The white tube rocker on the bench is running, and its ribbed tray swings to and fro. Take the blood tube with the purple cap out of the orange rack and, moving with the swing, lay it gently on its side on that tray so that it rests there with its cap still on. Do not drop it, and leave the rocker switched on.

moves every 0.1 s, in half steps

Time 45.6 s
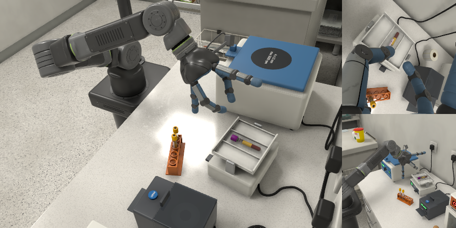C543 R524626391555572458440500420025t500479646i615500629m500520646r385500629e407615439

hold
hold
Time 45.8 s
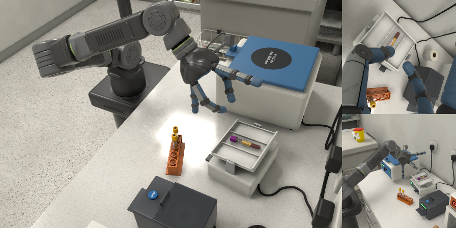C543 R524626391555572458440500420025t500479646i615500629m500520646r385500629e407615439

hold
hold
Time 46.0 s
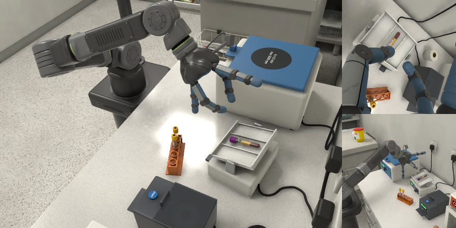C543 R524626391555572458440500420025t500479646i615500629m500520646r385500629e407615439

hold
hold
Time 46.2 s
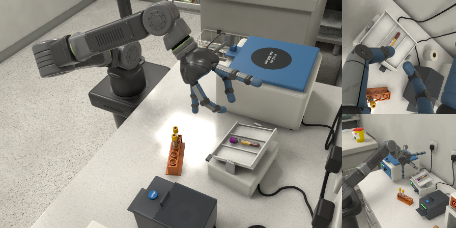C543 R524626391555572458440500420025t500479646i615500629m500520646r385500629e407615439

done
